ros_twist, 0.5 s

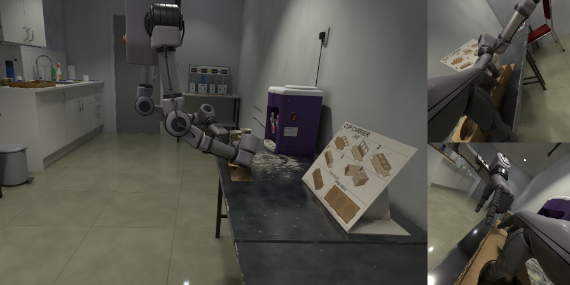R 392 -55 788, 4 46 -89, 18 87 46, 60, tips 16 -1 124, 26 104 125, 5 44 74, -11 40 66, -27 38 59. L 338 18 810, 8 -21 -97, -35 91 -22, 71, tips 15 12 123, 26 -103 125, 5 -44 74, -11 -40 66, -27 -37 60. Base. Camera -81 -1243 1192, 29 93 -25, 96 -28 5

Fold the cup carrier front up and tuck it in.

right_twist: {linear: {x: 0.000, y: 0.000, z: 0.000}, angular: {x: 0.00, y: 0.00, z: 0.00}}
right_gripper: {position: 0.065}
right_thumb: {thumb_x: 0.000, thumb_y: 0.000, thumb_z: 0.000}
right_index: {index_x: 0.000, index_y: 0.000, index_z: 0.000}
right_middle: {middle_x: 0.000, middle_y: 0.000, middle_z: 0.000}
right_ring: {ring_x: 0.000, ring_y: 0.000, ring_z: 0.000}
right_little: {little_x: 0.000, little_y: 0.000, little_z: 0.000}
left_twist: {linear: {x: 0.030, y: -0.020, z: -0.026}, angular: {x: 0.00, y: 0.00, z: 0.14}}
left_gripper: {position: 0.070}
left_thumb: {thumb_x: 0.000, thumb_y: 0.000, thumb_z: 0.000}
left_index: {index_x: 0.000, index_y: 0.000, index_z: 0.000}
left_middle: {middle_x: 0.000, middle_y: 0.000, middle_z: 0.000}
left_ring: {ring_x: 0.000, ring_y: 0.000, ring_z: 0.000}
left_little: {little_x: 0.000, little_y: 0.000, little_z: 0.000}
cmd_vel: {linear: {x: 0.000, y: 0.000}, angular: {z: 0.000}}
